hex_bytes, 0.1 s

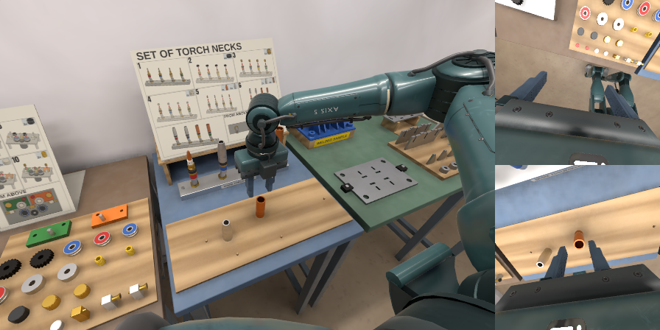R 30 406 377, 0 100 0, 92 0 38, 41. L -448 247 28, 0 100 0, 91 0 41, 110. Base. Head -24 41. Camera 1314, 0 65 76, 100 0 0

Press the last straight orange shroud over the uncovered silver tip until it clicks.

7ED809827800800800A06800800800800800800000800800800800800
